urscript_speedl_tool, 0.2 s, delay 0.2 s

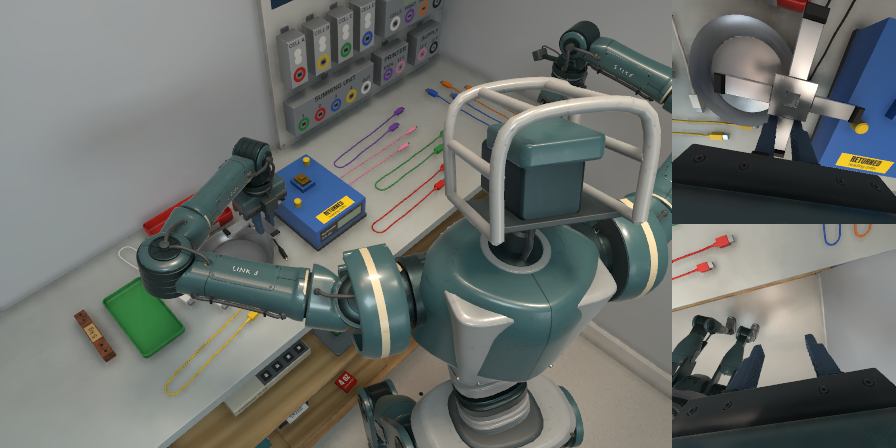R 483 792 987, 0 100 0, 73 1 68, 58. L -181 904 779, -1 100 0, 74 1 68, 19. Base. Camera 1003, -2 76 65, 100 2 0

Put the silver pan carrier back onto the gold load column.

speedl(in_tool([0.000, 0.000, 0.000, 0.00, 0.00, 0.00]), a=5) # right
rq_move(121) # right
speedl(in_tool([0.029, 0.228, -0.054, -0.04, 0.00, -0.05]), a=5) # left
rq_move(255) # left
set_base([0.000, 0.000, 0.00])
